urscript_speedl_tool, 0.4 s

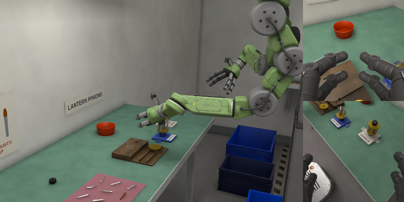R 366 390 1720, -68 68 -29, -46 -8 88, 126, tips 18 -74 147, 18 74 147, -18 74 147, -18 -74 147. L -23 478 1382, -53 51 68, 79 0 62, 18, tips 18 17 146, 18 -17 147, -18 -18 147, -18 17 147. Base. Camera 1407, 1 27 96, 100 -2 0

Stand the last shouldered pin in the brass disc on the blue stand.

speedl(in_tool([0.001, 0.000, 0.001, 0.00, 0.00, 0.00]), a=5) # right
rq_move(0) # right
set_thumb([0.000, 0.000, 0.000]) # right
set_index([0.000, 0.000, 0.000]) # right
set_middle([0.000, 0.000, 0.000]) # right
set_ring([0.000, 0.000, 0.000]) # right
speedl(in_tool([-0.045, -0.202, -0.054, 0.05, 0.00, -0.02]), a=5) # left
rq_move(217) # left
set_thumb([0.000, 0.000, 0.000]) # left
set_index([0.000, 0.000, 0.000]) # left
set_middle([0.000, 0.000, 0.000]) # left
set_ring([0.000, 0.000, 0.000]) # left
set_base([0.000, 0.000, 0.000])
